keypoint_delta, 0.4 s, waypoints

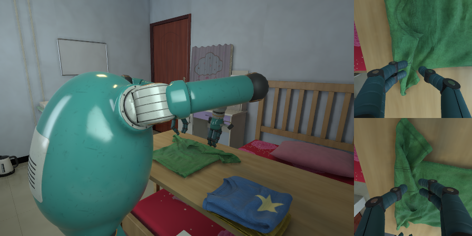R 199 370 964, -3 98 18, -58 13 -81, 23, tips 0 -20 144, 12 19 146, -12 20 146. L 24 370 1141, 18 98 -3, -80 13 -58, 23, tips 0 20 145, 12 -19 146, -12 -21 146. Base. Camera 1273, 0 24 97, 100 -1 0

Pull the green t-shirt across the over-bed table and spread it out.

R495528540490509475497500460t500499501i500501501m500500501 L544529488460499499476508492t500502501i500499501m500501501 B500500500
